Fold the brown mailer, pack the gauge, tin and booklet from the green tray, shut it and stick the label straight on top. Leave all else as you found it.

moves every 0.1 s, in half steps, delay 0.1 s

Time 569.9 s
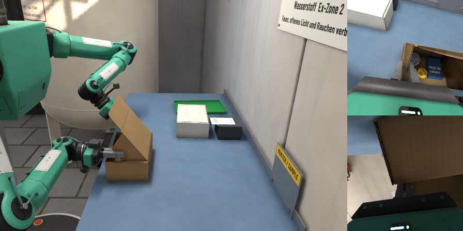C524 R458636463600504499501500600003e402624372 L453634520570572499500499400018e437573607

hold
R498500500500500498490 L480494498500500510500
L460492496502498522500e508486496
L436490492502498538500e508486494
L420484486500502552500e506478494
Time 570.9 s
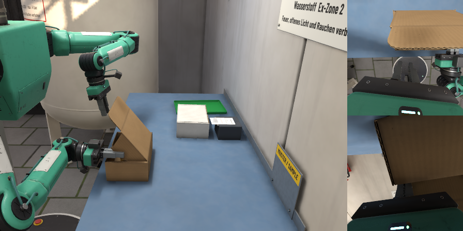C524 R458636463600504499501501600002e402624372 L432614510514599500476504403018e443559601

L518388446504598522540
L544416438502602510540
L570446432500600502540
L588476428500594500522
L592500428500582498500
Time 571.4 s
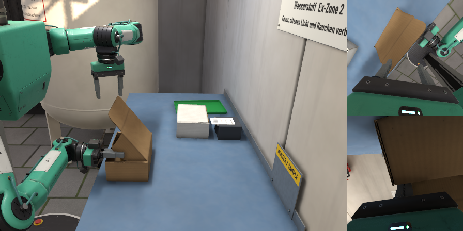C524 R458636463600504499501501600002e402624372 L443592493499600500408499460076e449546587

L578524436500558496500
L554542450500536496500
L520560472498518498500
L494572492e502536494
Re504496500 L482560500
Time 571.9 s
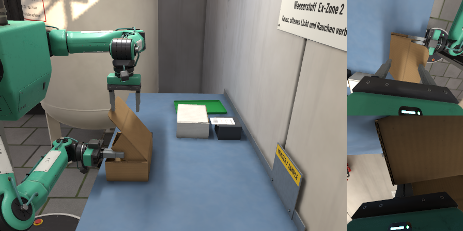C524 R458636463600504499500501600002e402624372 L457602480499600500400499500076e454552573

L482544502
L488540502
L494542502
L504538502
L510536502500498496497
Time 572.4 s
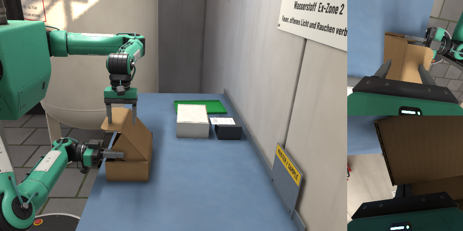C524 R458636463600503499501501600002e402623372 L454613480499600500400499500077e454558573

L512534502
L514528502
L514522502500500498492
L512518502500500498477
L506514502500498504500
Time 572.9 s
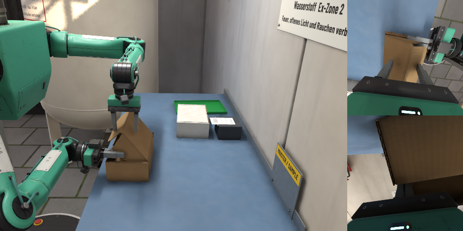C524 R459636463600504499501501600002e403623372 L457621480499600500400499500057e453562573

L502510502500498510500
L500508502
R496498502502498502516
hold
L500502502500500500497
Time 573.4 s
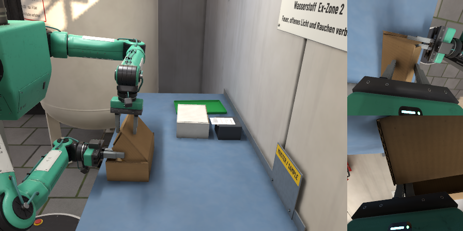C524 R459636463600504499501501600016e403623372 L457622480494600500400494500052e453565573

L500502502500500500509
hold
hold
L500502502500498498500
hold
hold
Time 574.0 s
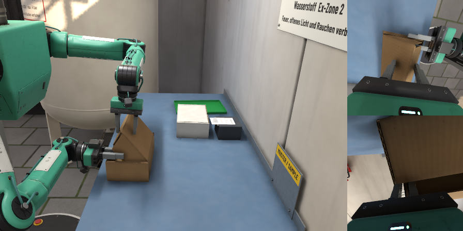C524 R458636463600504499501500600018e403623372 L457622480493600500400493500051e453565573

R484498500
R466496500
R440496502
R420494496 L498504500500500496500
R432492472e470498476 L488516498500502482500
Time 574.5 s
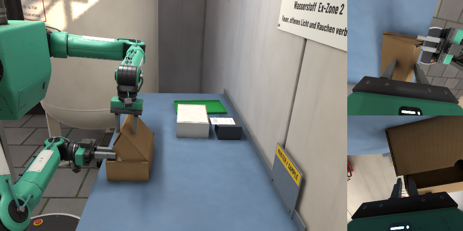C524 R449635463600505500500500600018e399625372 L457622480493600500400493500051e453565573

R456492450e476478456 L478528496500504468500
R480494462500502498500e484480466 L476532496500502462500
L478532498500500462500
R500498500 L480534500498500464500
L482536502498500464500
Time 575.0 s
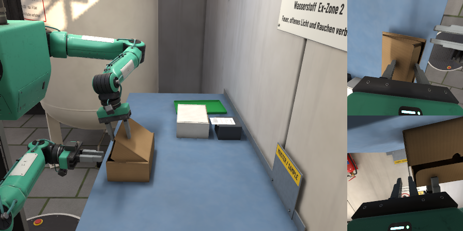C524 R441634456600504499501500600018e393623365 L453629479524597500403524502052e454564571

L484536502500500466500
L488534502500500468500
L492520502498500480500
hold
hold
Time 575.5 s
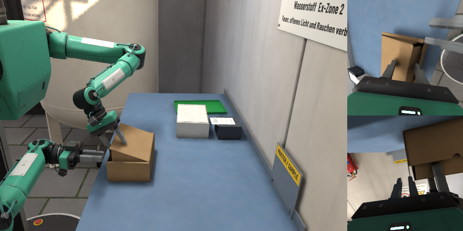C524 R441634456600504499501500600018e393623365 L450637479548588499412548502051e454569565

hold
R504488476518482502500 L498494500502498528500
R510474446536466502503 L496490498502498554506
R520466426540460504500 L492490496500500560500
R530464424540460508503 L486496498500500554508
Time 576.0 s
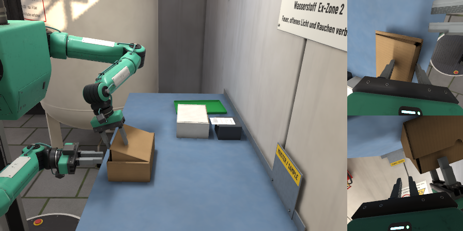C524 R443631448599504516485483597021e390612353 L449636479524597500403524501058e453569568

R552468442536460510500 L484506500500500544500
R576474464532458512500 L484516502498500534500e496518504
R592484484524458512500 L486524502498500522500e496520502
R594490496516458510500 L492528504500500514500
R588494504510460508500 L496524504
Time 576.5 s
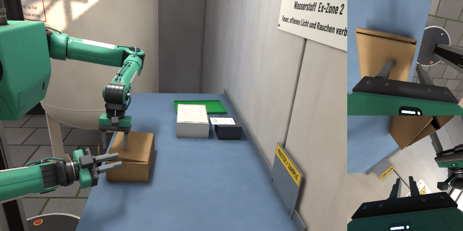C524 R462624436585503553454454576022e380579333 L446639478491600500400491501066e452573571

R582494506508464506500e542490510 L496520504
R580494516506464506500e562492518 L498516502
R580494528504462506500e582488528 L498512502
R574496544504462508500e602480540 L498504502
R564498564506460512500 L498490502
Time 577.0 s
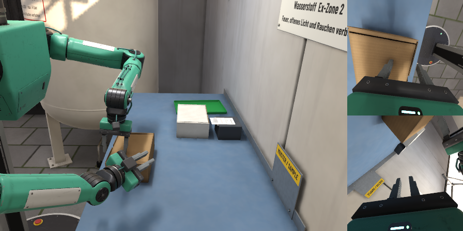C524 R486622439561504579434447553022e393575337 L446643478490600500400490501066e452576571

R546498582508458518503 L494470506500500500460
R526496594512458526500 L488446510500500498460
R510496600512460532500 L476428516500500496460
R502498600510460538500 L466414520500500494472
R500498600506460540500 L454412522500500494500
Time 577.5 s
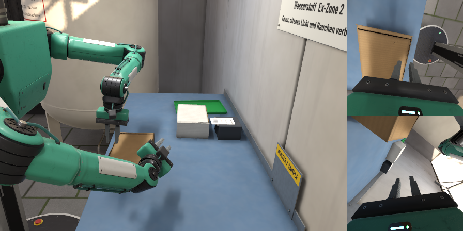C524 R496622463525504597433428520025e424568355 L443630481492600500400492501013e452571573

R500498600500460542500 L444416522500500492500e504446514
R500500600498470542504 L440424524500500494500
R500500602496486544500 L442432524500500494500
R500500602494500544504 L450444520
R500498600492504544500 L462458512500500498500
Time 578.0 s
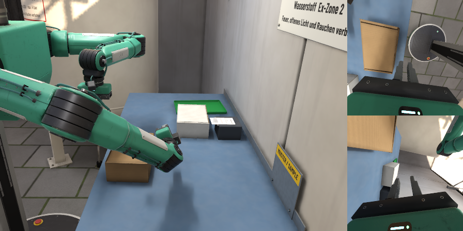C524 R497622491497506600465407505030e445562382 L428609487499600500400499501012e453557576

R502498598492504544500 L476474508
R502498600494506542500
R502500596494504532500
R500500588494502516500
R500496572494502504500
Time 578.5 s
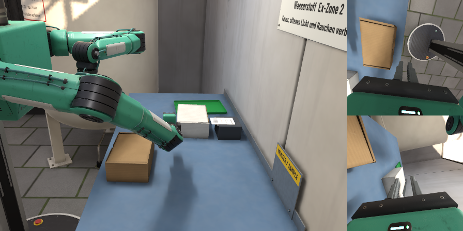C524 R498622518497511599500401511030e453560403 L424605488500600500400500501012e453554576

R498498552
R498498530496500498500
R498498512
hold
hold
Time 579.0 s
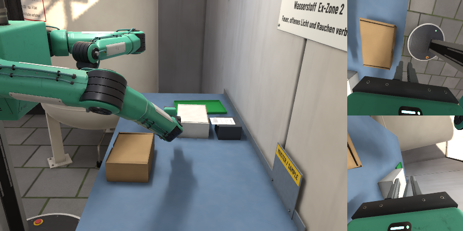C524 R498622528497514599500401514030e455560413 L424605488500600500400500501012e453554576

hold
L498498500500500498500
R498498498
hold
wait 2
B502500500
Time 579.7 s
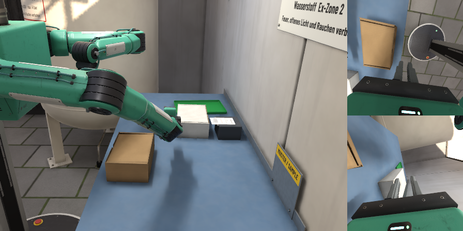C524 R498622528497514599500401514030e455560413 L424605488500600500400500501012e453554576

B508499500
B518498499
B528498499
B537498499
B543497498
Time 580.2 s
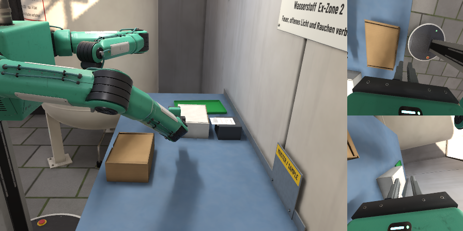C524 R505622527498514599500401514030e462560413 L431605487501600500400501501012e460554575

B547496498
B549496498
B549496498
B547496498
B542496499
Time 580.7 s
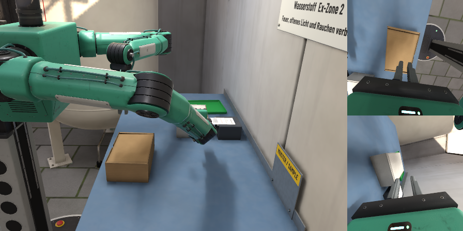C524 R531622524498514599500401514030e487560409 L457605485500600500400500502012e487554572

B536497499
B529498499
R494496500 B520499499
B509499500
L494498500
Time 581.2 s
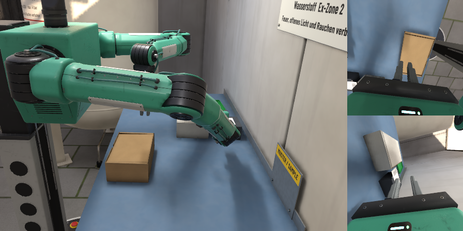C524 R550622521499514599501401514030e505559407 L476605483500600500400500502012e505554570

hold
hold
hold
R504524514 L502500500
R502546530
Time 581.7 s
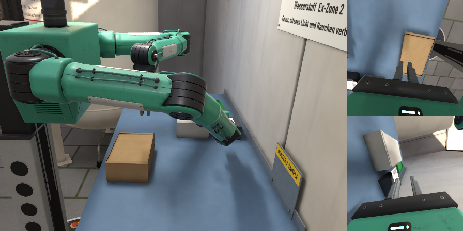C524 R550622521499514599500401514030e505560407 L476605482500600500400500502012e506554570

R500560546
R503564554
R501554560500498498500
R499538560
R497524550
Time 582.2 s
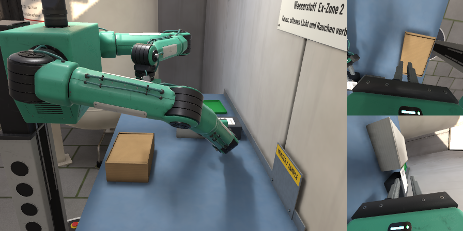C524 R551637534497514599500401514030e505573423 L476605482500600500400500502012e506554570

R496514532
R496504514
hold
R498498500
R498498500
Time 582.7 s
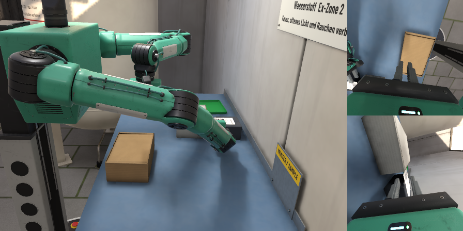C524 R551641542497514599500401514030e503578431 L476605483500600499400500502012e506554570

R496498502502500500497
R498502514506500500500
R498506528508502502500
R498506540510502502500
R498504546510500500500
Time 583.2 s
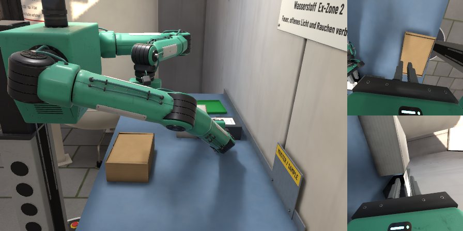C524 R551642545498511599500401511027e502582435 L476605482500600500400500502012e506554570

R496502542
R496500536
R496500524
R496498512
hold
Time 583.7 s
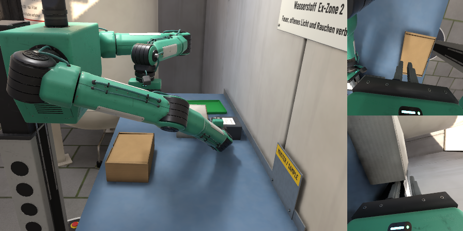C524 R551644556498506600500400506027e498588447 L476605483500600499400500502012e506554570

hold
R498498498500500500473
hold
hold
hold
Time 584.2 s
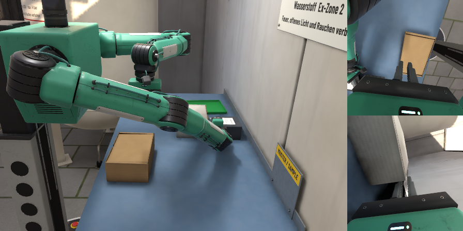C524 R551644556498507600500400507002e497588447 L476605483500600499400500502012e506554570

hold
hold
hold
hold
R496498498
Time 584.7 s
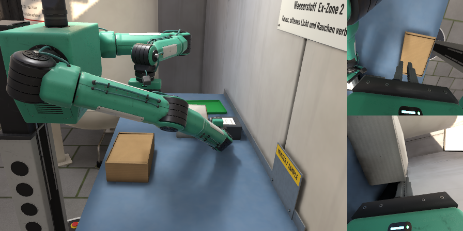C524 R551644556498506600500400506000e497588447 L476605483500600499400500502012e506554570

hold
hold
R494492498
R494484498
R494474496
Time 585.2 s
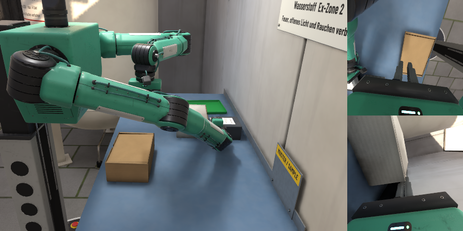C524 R551643556498506600501400506000e498588447 L476605483500600499400500502012e506554570

R494466496
R490458496
R482448496
R472436486
R462430472e521450430
